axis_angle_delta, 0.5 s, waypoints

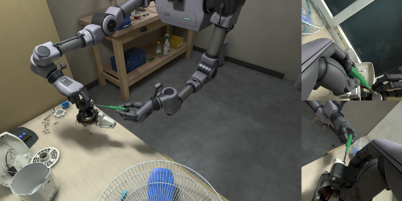R 630 -75 253, -5 19 -98, -32 93 19, 37, tips 13 14 124, 22 64 125, 5 67 125, -12 43 55, -28 40 51. L 544 62 239, 54 -84 3, -83 -52 19, 1, tips 15 -35 124, 21 -59 127, 5 -44 120, -12 -43 56, -28 -41 50. Base. Camera 889 581 797, -54 -53 -65, -67 74 -4

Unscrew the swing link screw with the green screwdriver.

right position: 0.0 0.3 0.2; rotation: 0.94 -0.35 0.02 0.3; gripper: 2.2; thumb: 0.6 3.5 -0.9; index: 0.0 -1.1 -0.3; middle: -0.1 -1.4 -0.6; ring: 0.0 -0.1 0.1; little: 0.0 0.0 0.0
left position: 0.1 -0.4 -0.1; rotation: -0.47 0.89 0.01 23.9; gripper: 0.0; thumb: 0.5 -2.4 -1.0; index: -0.2 2.5 -1.2; middle: 0.0 0.1 0.0; ring: 0.0 0.0 0.0; little: 0.0 0.0 0.0
base: 0.0 0.0 0.0
